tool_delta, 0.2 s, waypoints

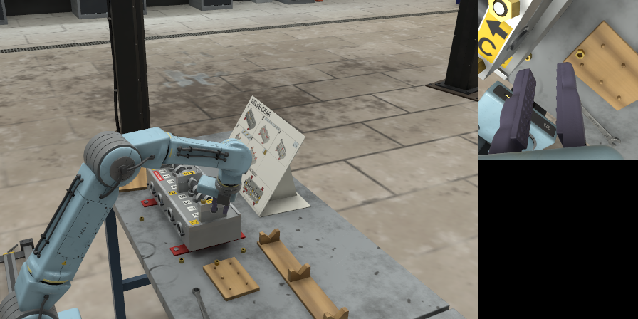R -32 755 1250, -13 95 28, 96 19 -20, 20. Base. Camera 922, 1 43 90, 100 -1 0

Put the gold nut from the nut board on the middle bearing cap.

R469513538508514464500 B500500500
